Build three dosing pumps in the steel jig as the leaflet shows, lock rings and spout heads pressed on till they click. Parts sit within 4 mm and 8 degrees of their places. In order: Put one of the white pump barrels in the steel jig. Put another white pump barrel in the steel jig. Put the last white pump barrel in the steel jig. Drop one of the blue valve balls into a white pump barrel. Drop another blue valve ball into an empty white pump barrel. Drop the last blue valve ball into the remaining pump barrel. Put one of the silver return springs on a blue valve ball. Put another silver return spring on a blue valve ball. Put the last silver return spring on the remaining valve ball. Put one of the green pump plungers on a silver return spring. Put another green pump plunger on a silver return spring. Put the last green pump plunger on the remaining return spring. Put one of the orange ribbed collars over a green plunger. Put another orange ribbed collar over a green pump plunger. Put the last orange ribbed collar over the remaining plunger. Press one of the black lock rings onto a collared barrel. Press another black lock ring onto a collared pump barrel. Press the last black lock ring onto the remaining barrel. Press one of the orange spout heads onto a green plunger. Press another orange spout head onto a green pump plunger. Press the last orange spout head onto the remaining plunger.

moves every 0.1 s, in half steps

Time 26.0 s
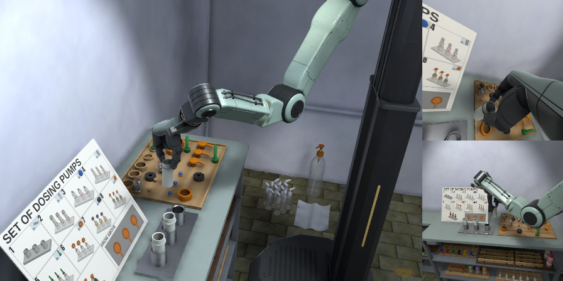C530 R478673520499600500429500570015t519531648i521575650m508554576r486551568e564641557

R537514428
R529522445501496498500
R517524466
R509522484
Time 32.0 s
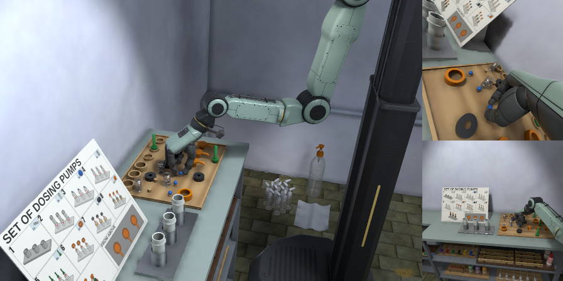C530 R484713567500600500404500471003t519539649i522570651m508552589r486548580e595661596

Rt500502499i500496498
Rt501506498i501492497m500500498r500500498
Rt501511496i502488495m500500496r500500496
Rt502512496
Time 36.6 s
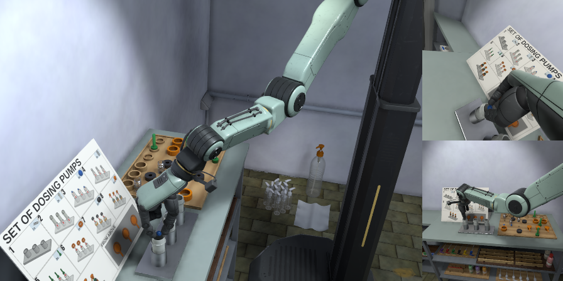C530 R476689464500600500404500471004t519538649i522569651m508554576r486551567e560629542

Rt500499500i500501500
Rt500495500i499505500m500500501r500500501
R500496503t500492500i499510499m500498504r500498506
R500482507500498500500t500490500i498512499m500499509r500497508
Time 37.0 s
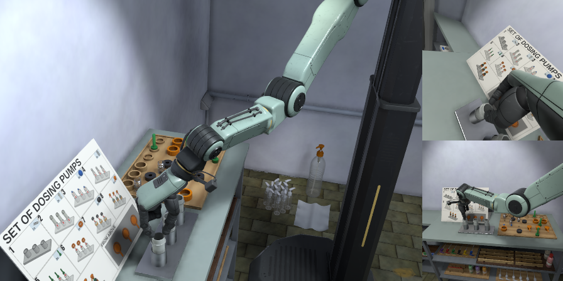C530 R476689465500600500404500471011t519534649i521574650m509553578r486551569e560629543

R500468517500494500500t500494500m499501506r500497508
R501468543500490500500t500499500m500500503r500499506
R501474567500488500500m500500503r500500504
R501484589501484498500m500500503
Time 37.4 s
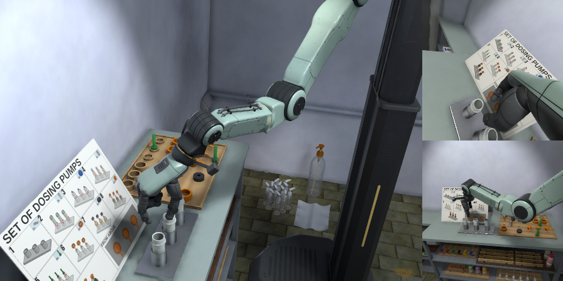C530 R476682473499600500406499465019t519529649i520583650m508552584r486548578e562636550

R500494603501482498500
R501506609501480498500m500500503r500500501
R502512612501480498500m500500503
R502518612501480498500
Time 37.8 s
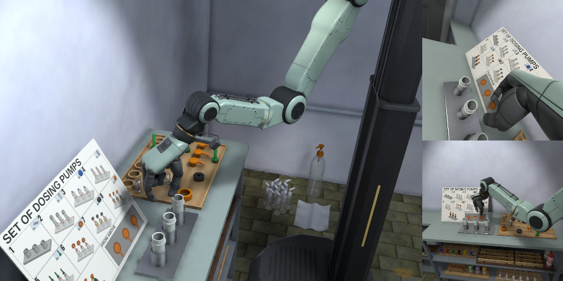C530 R476682496499600500413499451019t519530649i520583650m508552588r486548580e567646566

R501524609501480498500
R499532608501480498500
R501536606501480498500
R500544600500480500500
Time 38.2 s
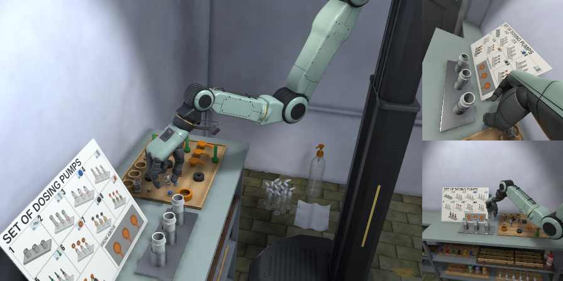C530 R476689520499600500421500438019t519530649i520583650m508553589r486548580e572653580

R500554593500480500500
R502560577501482498500
R501562557501486498500
R500554534501492498500
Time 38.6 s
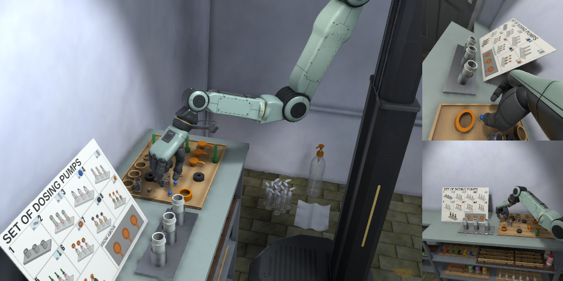C530 R477701537500600500431500428019t519530649i520583650m508553589r486548580e576655588

R500538514500496500500
R499522504
hold
hold
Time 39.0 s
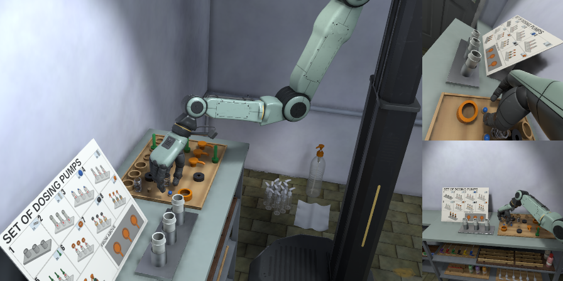C530 R477707539500600500432500427019t519530649i520583650m508553589r486548580e576656589

hold
hold
hold
R503500500
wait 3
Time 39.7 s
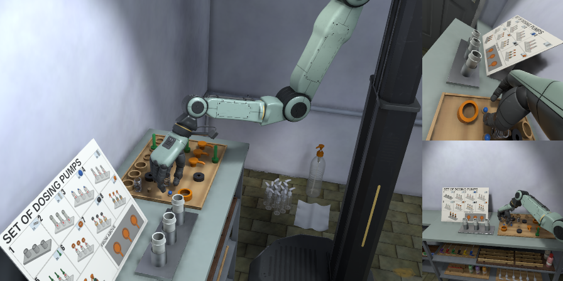C530 R477707539500600500432500427019t519530649i520583650m508553589r486548580e576656589

R500512500t500503500i500499500
R500524500t500505500i500496500
R500524500t500505500
R500518500t500505500i500496500
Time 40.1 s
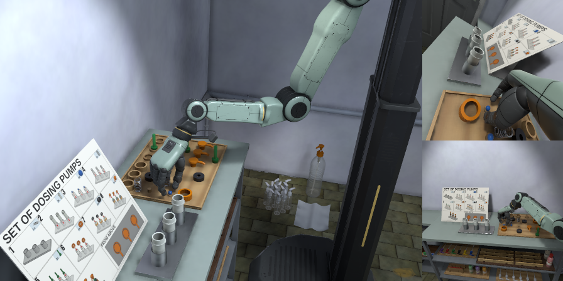C530 R477711539500600500432500427014t519534649i520581650m508553589r486548580e576656589

R500512500t500504500i500496500
R500508500t500504500i500496500
Rt500504500i501496500
Rt500504500i501496500
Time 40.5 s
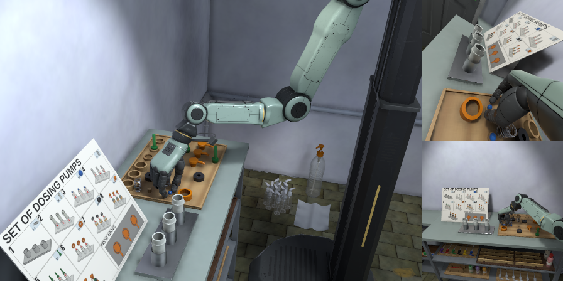C530 R477713539500600500432500427007t520538649i521577650m508553589r486548580e576656589

Rt500505500i501496500
Rt500500499i500496500
Rt500499499i500496500
Rt500499500i500496500
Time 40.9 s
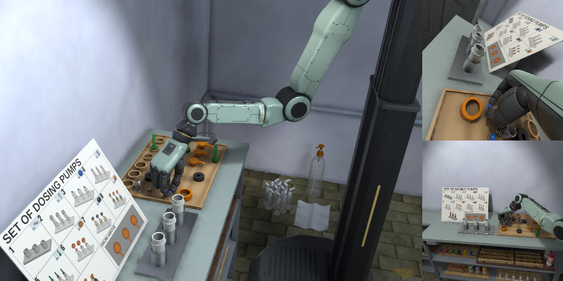C530 R477713539500600500432500427003t519540648i521572650m508553589r486548580e576656589

Rt500502500i500499500
Rt501508498i501496498m500500498r500500498
Rt501512497i501492497m500500496r500500496
Rt501511497i502491497
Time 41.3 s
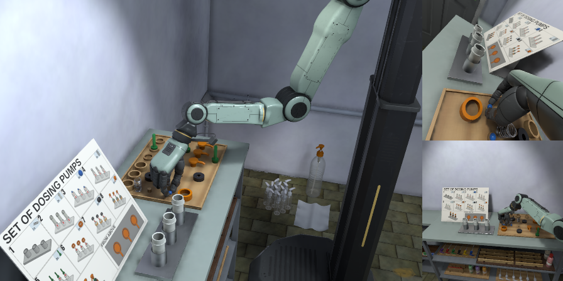C530 R477713539500600500432500427001t520542648i522570650m508553588r486548578e576656589

Ri502490497m500500496r500500496
Rm500500496r500500497
Ri501490497m500500496r500500497
Rt501510497m500500496r500501497
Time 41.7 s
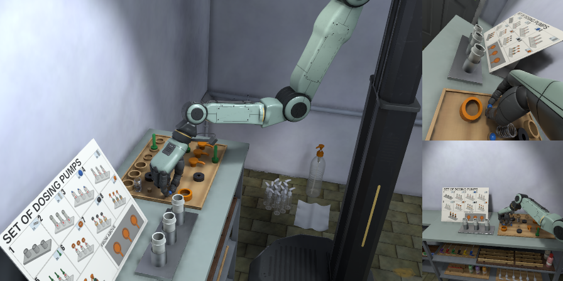C530 R477713539500600500432500427000t519542648i522570650m508553582r486548573e576656589

hold
Rm500500497r500501497
Rm500500497r500501497
R500498500
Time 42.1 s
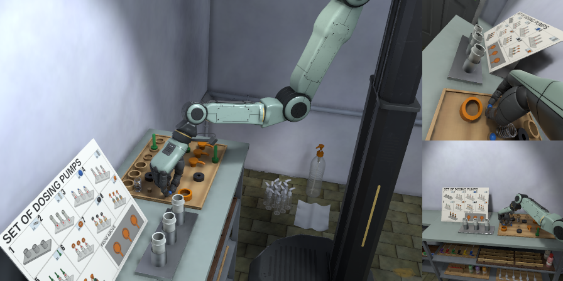C530 R477713539500600500432500427000t519542648i522570650m508553578r486549570e576656589

R501480498500502500500m500501498r500501498
R500458493500504500500
R502438477500508500500
R503426458500512500500
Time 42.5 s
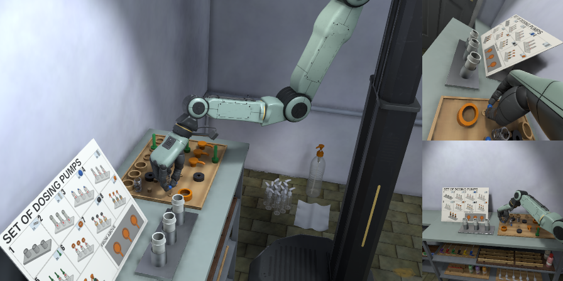C530 R477706538500600500430499429000t519542648i522570650m508554576r486551568e577656588

R504426439501516498500
R506434426501516498500
R506446416500514500500
R508454410500514500500
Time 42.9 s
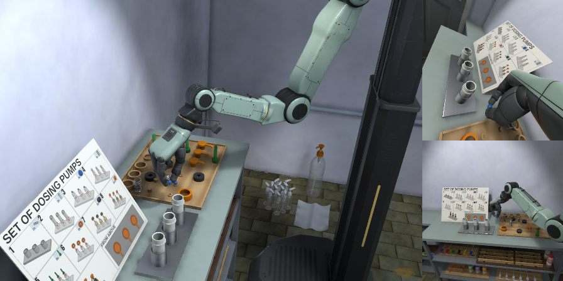C530 R478691524500600500422500437000t519542648i522570650m508554576r486551567e574654581

R508462405500516500500
R508470403500516500500
R508480403500514500500
R507490404500514500500
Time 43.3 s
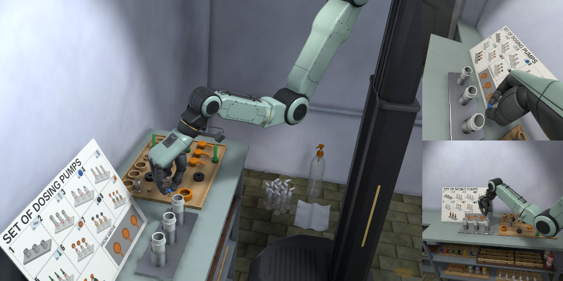C530 R480683500500600500415500448000t519542648i522570650m508554576r486551567e569649569

R505506420499512502500
R505518437499510502500
R504524463
R502522484
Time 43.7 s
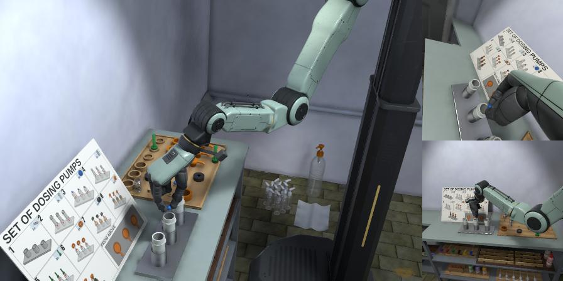C530 R481685486500600501411501454000t519542648i522570650m508554576r486551567e568645561

R500514497
hold
R500500503
hold
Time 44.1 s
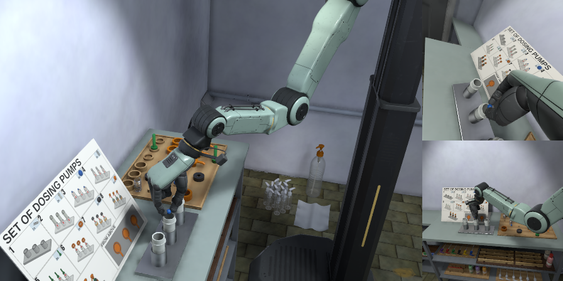C530 R481688485500600500411500454000t519542648i522570650m508554576r486551567e568645561

Rt502508498i501493498r500501500
R502504501t500503499i500498499
R502506501t500499500i500501500r500499500
R502506501r500499500
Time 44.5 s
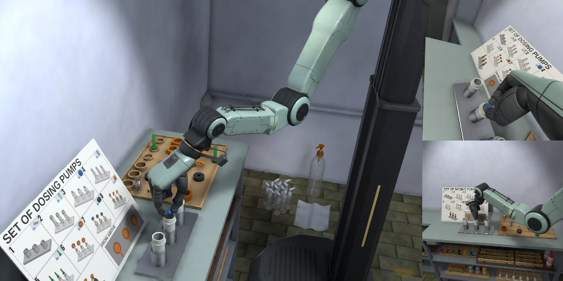C530 R481689486500600500411500454002t519542648i521571650m508554576r486551567e568645561

Rt500499500
Rt500499500i500501500
Rt500497500i499503500
Rt500493500i499507500m500499503r500499503
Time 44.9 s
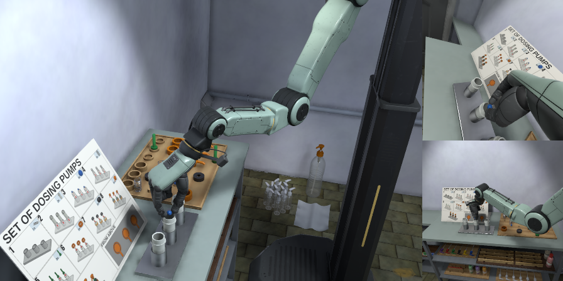C530 R481689486500600500411500454005t519540648i521573650m508554576r486550567e569645561

R500496500500502500500t500490500i498510500m500498505r500499506
R499482504500508500500m500499509r500499506
R500468510500514500500m500501506r500499507
R501468523500524500500i500501500m500500503r500499506
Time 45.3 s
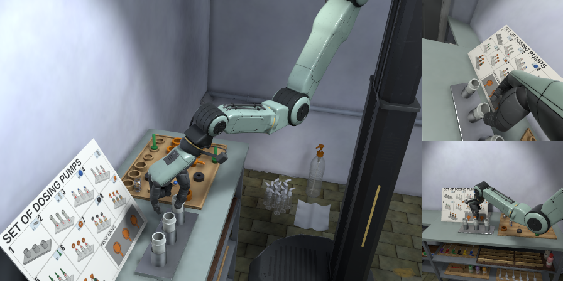C530 R481686487500600500409500459018t519530648i520583650m509553584r486549575e569645561

R501476537500532500500m499500503
R500486544500534500500m499500503r500500502
R498492548501534498500r500500501
R498496548501534498500m500500503
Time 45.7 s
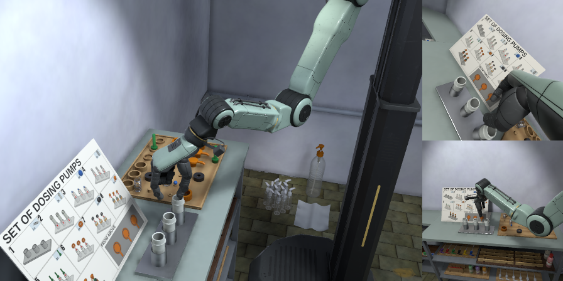C530 R481682496500600499401500483019t519530648i520583650m508553587r486548579e571647562

R498498548502534501500
R500502549502534501500
R501502550501536498500
R501504550501536498500
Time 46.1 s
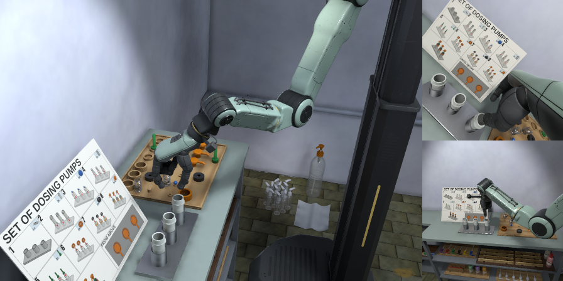C530 R481681506500600499400500510019t519530648i520583650m508552589r486548579e572648564

R498506548503534500500
R498508548503534500500
R500508549503534500500
R501508547501534498500
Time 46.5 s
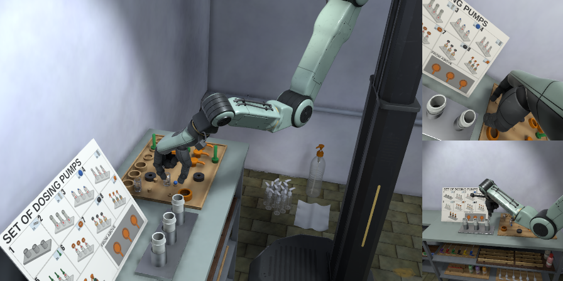C530 R481683517500600500407500536019t519530648i520583650m508552589r486548579e573649566

R499510546500534500500
R498512548502534501500
R499514546503534500500
R499514546501534498500
